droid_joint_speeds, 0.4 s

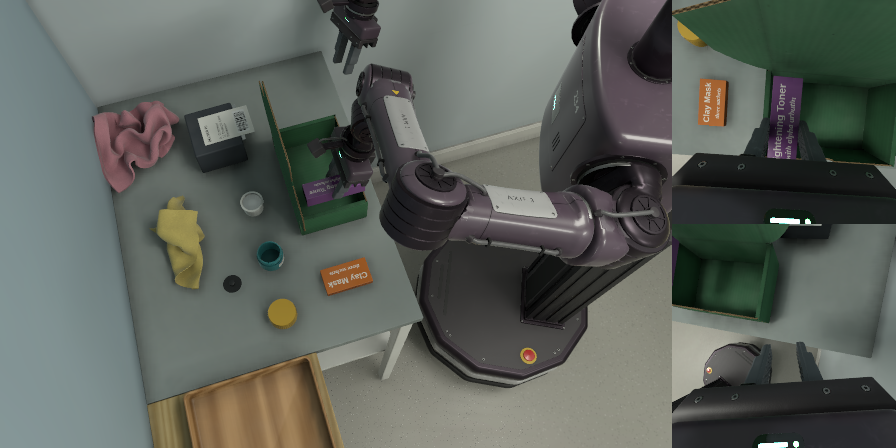R joints 115 56 -123 101 -52 16 -82, 543 -218 954, 20 34 -92, 66 -74 -12, 32. L joints 109 14 -116 99 -73 -3 20, 512 69 929, 29 16 -95, 45 -89 -1, 35. Torso joints 717. Base. Camera 404 610 1953, 8 -40 -91, -99 -17 -1

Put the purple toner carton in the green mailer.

[0.00, 0.00, 0.00, 0.00, 0.00, 0.00, 0.00, 0.71, -0.14, -0.68, -0.03, -0.96, 0.03, 0.26, -0.22, 0.77, -0.001, 0.000, 0.000, 0.000]
